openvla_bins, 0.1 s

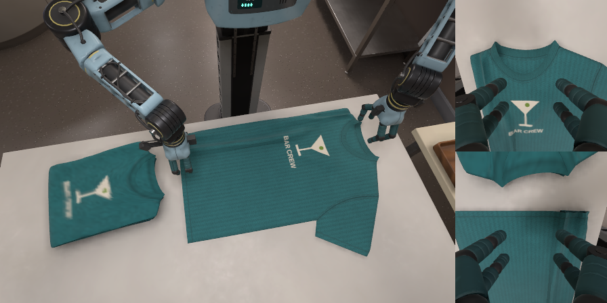R -135 20 771, 1 41 91, -17 -90 41, 63, tips 18 -40 131, 19 40 131, -19 40 131, -19 -39 131. L 452 -75 811, 1 41 91, 17 90 -40, 63, tips 19 40 131, 19 -40 131, -19 -40 131, -19 40 131. Base. Camera 852, -1 -41 -91

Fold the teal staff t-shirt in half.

128 127 128 128 128 128 146 128 128 128 128 128 128 128 128 128 128 128 128 128 127 128 128 128 128 145 128 128 128 128 128 128 128 128 128 128 128 128 131 128 128
